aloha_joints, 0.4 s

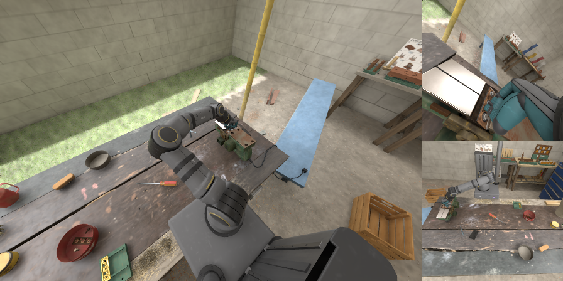R joints -22 65 -77 106 43 41 42, 376 -332 948, 0 0 -100, -26 -97 0, 0, tips 17 37 67, 15 39 104, 5 37 62. Torso joints 594. Base. Head -38 52. Camera -2 112 1560, 49 -39 -78, -62 -78 0
[-0.384, 1.139, -1.348, 1.842, 0.756, 0.719, 0.734, 0.00, 0.017, 0.037, 0.067, 0.015, 0.039, 0.104, 0.005, 0.037, 0.062, 0.594, 0.000, 0.000, 0.000, -0.669, 0.899]

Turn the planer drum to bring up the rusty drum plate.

[-0.363, 1.169, -1.332, 1.783, 0.756, 0.744, 0.768, 0.00, 0.017, 0.037, 0.067, 0.014, 0.039, 0.104, 0.005, 0.037, 0.062, 0.594, 0.000, 0.000, 0.000, -0.667, 0.899]
